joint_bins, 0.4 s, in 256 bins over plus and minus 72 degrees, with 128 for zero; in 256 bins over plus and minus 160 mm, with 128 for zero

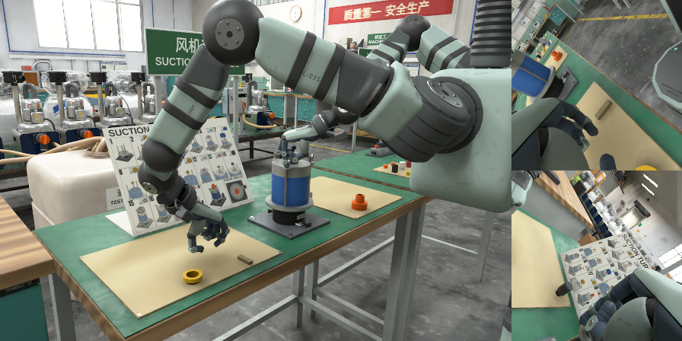R joints 128 11 54 121 25 30 -29, 462 68 184, 23 18 -96, 73 62 29, 0, tips 18 37 67, 15 35 102, 5 37 62, -8 34 56. L joints 128 38 -16 93 -29 -48 -113, 413 352 57, 0 0 -100, 4 100 0, 15, tips 14 -20 90, 14 -59 92, 6 -37 63, -8 -34 55. Torso joints 744. Base. Camera -164 769 416, 70 -67 -26, -69 -73 1

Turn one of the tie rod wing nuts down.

127 131 125 124 124 125 122 0 128 128 128 129 126 127 128 128 128 128 128 128 128 128 128 128 128 128 128 50 128 128 128 128 128 128 128 128 128 128 128 128 128 128 128 128
